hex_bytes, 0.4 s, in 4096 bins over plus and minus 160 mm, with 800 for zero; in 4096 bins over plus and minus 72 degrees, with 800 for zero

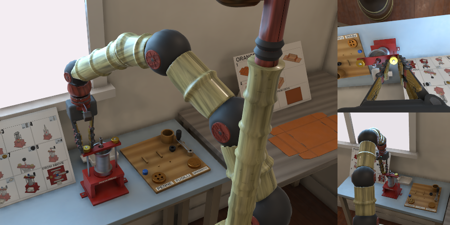R -261 889 1133, 1 100 0, -89 0 -45, 26. Camera 1118, 2 55 83, 100 -3 0

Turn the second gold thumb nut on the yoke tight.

8117E58008097FFAD6FF0
